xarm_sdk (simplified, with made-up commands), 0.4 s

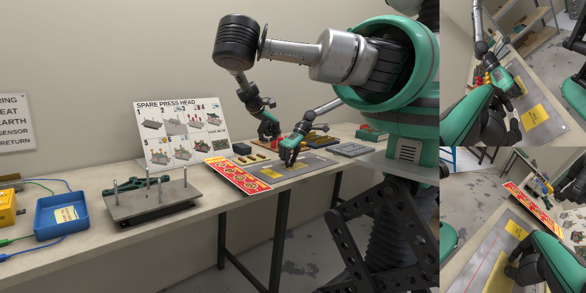R 414 -27 20, 0 3 -100, 1 100 3, 0, tips 15 36 125, 16 58 125, 6 43 74, -10 40 66, -22 39 60. L 414 113 140, 0 0 -100, 0 100 0, 4, tips 18 -33 106, 18 -61 108, 7 -43 74, -10 -40 66, -22 -39 60. Base. Camera -264 807 424, 78 -54 -31, -56 -83 3
right.set_servo_cartesian([414.4, -26.7, 20.4, 178.2, 0.2, 179.6])
right.set_gripper_position(0)
right.move_thumb(15.5, 35.9, 124.6)
right.move_index(15.9, 58.0, 125.4)
right.move_middle(6.3, 43.4, 74.0)
right.move_ring(-9.7, 40.0, 66.3)
right.move_little(-21.5, 38.9, 59.8)
left.set_servo_cartesian([414.1, 112.6, 139.8, -179.8, 0.2, -179.9])
left.set_gripper_position(37)
left.move_thumb(17.7, -33.1, 106.4)
left.move_index(17.9, -61.5, 108.1)
left.move_middle(6.6, -43.2, 73.9)
left.move_ring(-9.9, -40.4, 65.9)
left.move_little(-21.5, -38.6, 59.6)
base.move(0.0, 0.0, 0.0)

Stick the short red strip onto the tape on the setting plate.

right.set_servo_cartesian([413.7, -28.4, 38.3, 178.0, 0.2, 179.7])
right.move_thumb(15.0, 35.9, 124.3)
right.move_index(15.8, 57.9, 125.1)
right.move_middle(6.2, 43.5, 74.2)
right.move_ring(-9.7, 40.1, 66.5)
right.move_little(-21.1, 38.9, 59.9)
left.set_servo_cartesian([414.8, 112.6, 139.6, -179.8, 0.2, -179.9])
left.set_gripper_position(39)
left.move_thumb(17.8, -33.1, 106.1)
left.move_index(18.3, -61.5, 107.5)
left.move_middle(6.5, -43.4, 74.1)
left.move_ring(-9.9, -40.4, 66.1)
left.move_little(-20.9, -38.7, 59.5)
base.move(0.1, 0.1, 0.0)
